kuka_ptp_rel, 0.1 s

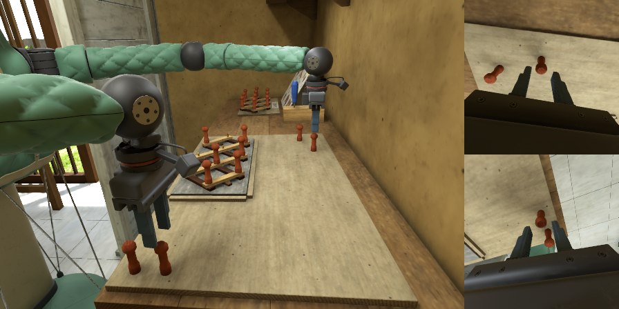R joints 96 51 -101 110 -89 83 -122, 738 -241 105, 0 0 -100, 0 -100 0, 38. L joints 91 37 -95 61 92 -86 24, 1009 366 104, 0 0 -100, 0 -100 0, 38. Torso joints 601. Camera 969 -577 387, -24 89 -37, 97 24 -7

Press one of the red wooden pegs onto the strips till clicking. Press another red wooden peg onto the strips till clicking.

; hold
